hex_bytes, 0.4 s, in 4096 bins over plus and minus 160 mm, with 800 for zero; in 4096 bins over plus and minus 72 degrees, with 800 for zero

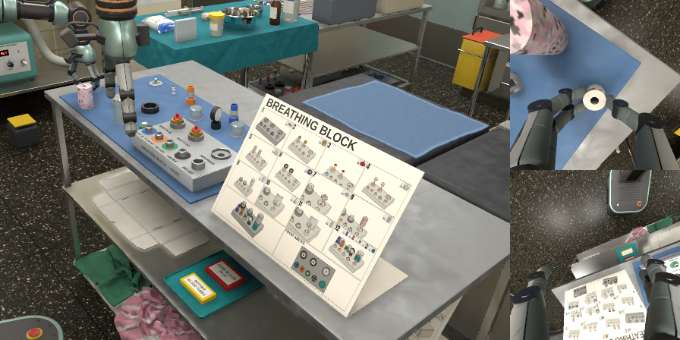R -192 372 811, 0 100 0, -34 0 94, 126, tips 0 -75 146, 12 74 147, -12 74 147. L -517 704 1676, 0 100 0, -92 0 38, 24, tips 0 22 145, 12 -21 146, -12 -19 147. Base. Camera 736, 3 51 86, 100 -6 0

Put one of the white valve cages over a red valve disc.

80080080080080080000080080080080080080080080080082F764621800800800F0B8007DF7F68008177F680081C7F6800800800
